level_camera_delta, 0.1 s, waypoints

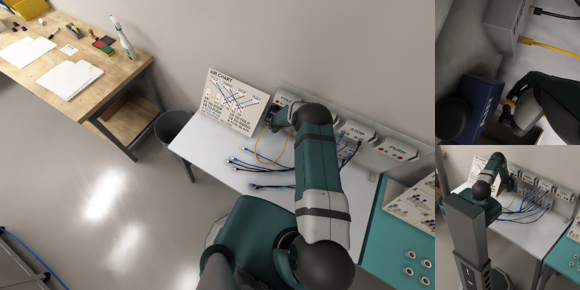R 301 930 614, -30 57 77, 50 78 -38, 1, tips 15 35 106, 18 57 107, 6 45 62. Base. Camera 1846, 0 90 44, 100 0 0

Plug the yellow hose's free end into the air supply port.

R502498507501499501499t504514493i503487493m500500501 B500500500
